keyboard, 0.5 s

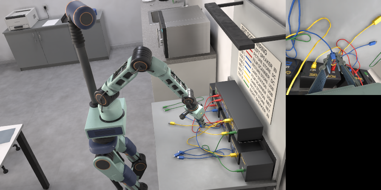R 212 1074 1224, 30 92 24, -61 -1 79, 17. Base. Camera 1160, -8 55 83, 99 13 0

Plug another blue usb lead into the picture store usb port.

> d54 f11 w4 e33 x17
